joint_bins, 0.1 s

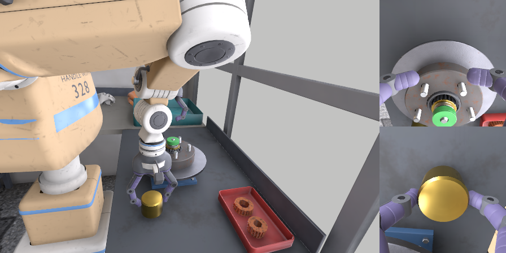R joints 106 16 -122 130 -59 -6 15, 265 -172 49, 0 0 -100, -100 -7 0, 49, tips 0 -33 145, 0 33 146. L joints 116 10 -107 108 -70 19 8, 345 108 159, 0 -1 -100, 100 1 0, 49, tips 0 33 131, 0 -32 131. Torso joints 487. Base. Camera 238 -574 427, 25 89 -38, 97 -24 8

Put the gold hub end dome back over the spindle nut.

133 128 132 129 127 135 130 70 128 128 128 128 128 128 128 140 125 136 128 124 123 99 128 128 128 128 128 128 129 128 128 128
